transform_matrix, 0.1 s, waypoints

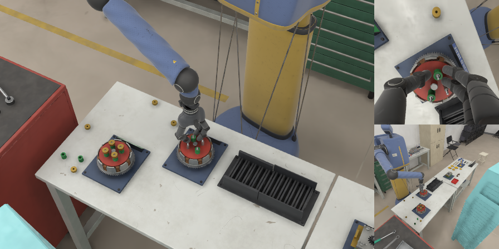R 614 76 100, -2 0 -100, -92 39 2, 24, tips 0 -24 176, 15 23 178, -15 22 178. Base. Camera 1534 888 1749, -46 -41 -79, -65 76 -3
matrix: -0.385 -0.923 -0.024 0.614 -0.923 0.385 0.000 0.076 0.009 0.023 -1.000 0.100; gripper: 0.024; thumb: 0.000 -0.024 0.176; index: 0.015 0.023 0.178; middle: -0.015 0.022 0.178
base: 0.000 0.000 0.000

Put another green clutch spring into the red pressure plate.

matrix: -0.385 -0.923 -0.024 0.622 -0.923 0.385 0.000 0.069 0.009 0.023 -1.000 0.140; middle: -0.015 0.023 0.178
base: 0.000 -0.001 0.000
